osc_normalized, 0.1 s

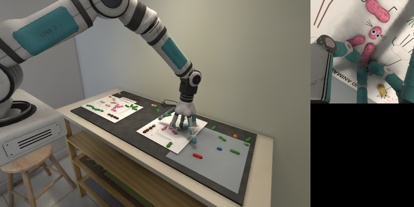R 584 -284 25, -10 3 -99, 96 -27 -10, 20, tips 0 -18 133, 111 -36 131, 11 14 132, -11 15 132, -111 -36 131. Base. Camera -5 -543 453, 74 52 -43, 58 -81 3

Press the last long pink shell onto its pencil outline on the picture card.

[-0.023, 0.034, 0.010, -0.002, 0.023, 0.005, 0.74, 0.000, 0.000, 0.000, 0.000, 0.000, 0.000, 0.000, 0.000, 0.000, 0.000, 0.000, 0.000, 0.000, 0.000, 0.000, 0.000, 0.000, 0.000]
